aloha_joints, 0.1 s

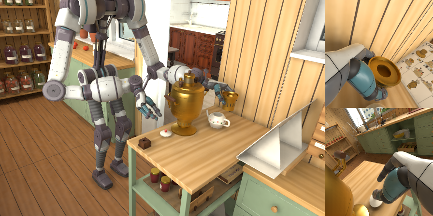R joints 22 29 -53 117 -38 -86 147, 585 -98 105, 78 27 -57, 33 -94 0, 14, tips 21 34 153, 23 82 155, 9 54 93. L joints 24 18 -12 99 -25 -60 118, 788 317 143, 80 -20 -57, -25 -97 0, 67, tips 21 -14 153, 33 -100 154, 9 -102 154. Torso joints 540. Base. Camera 1365 -955 708, -59 68 -43, 74 67 5
[0.420, 0.317, -0.218, 1.727, -0.431, -1.041, 2.052, 0.56, 0.021, -0.014, 0.153, 0.033, -0.100, 0.154, 0.009, -0.102, 0.154, 0.387, 0.505, -0.920, 2.035, -0.655, -1.494, 2.557, 0.12, 0.021, 0.034, 0.153, 0.023, 0.082, 0.155, 0.009, 0.054, 0.093, 0.540, 0.000, 0.000, 0.000]

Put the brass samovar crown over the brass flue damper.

[0.431, 0.341, -0.232, 1.842, -0.349, -1.117, 1.970, 0.44, 0.023, -0.039, 0.150, 0.032, -0.088, 0.153, 0.009, -0.089, 0.152, 0.386, 0.505, -0.920, 2.035, -0.654, -1.494, 2.557, 0.11, 0.021, 0.033, 0.154, 0.023, 0.083, 0.155, 0.009, 0.054, 0.093, 0.540, 0.000, 0.000, 0.000]
